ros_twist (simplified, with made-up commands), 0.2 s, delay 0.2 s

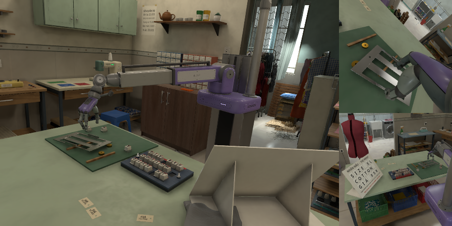R 827 -233 103, -14 1 -99, 95 28 -13, 67, tips 15 6 122, 24 88 123, 6 88 123, -9 31 78, -19 32 70. Base. Camera 1357 857 518, -68 -68 -27, -72 69 8

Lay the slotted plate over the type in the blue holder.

twist: {linear: {x: 0.006, y: -0.007, z: -0.025}, angular: {x: 0.00, y: 0.00, z: 0.00}}
gripper: {position: 0.066}
thumb: {thumb_x: 0.000, thumb_y: 0.000, thumb_z: 0.000}
index: {index_x: 0.000, index_y: 0.000, index_z: 0.000}
middle: {middle_x: 0.000, middle_y: 0.000, middle_z: 0.000}
ring: {ring_x: 0.000, ring_y: 0.000, ring_z: 0.000}
little: {little_x: 0.000, little_y: 0.000, little_z: 0.000}
cmd_vel: {linear: {x: 0.000, y: 0.000}, angular: {z: 0.00}}
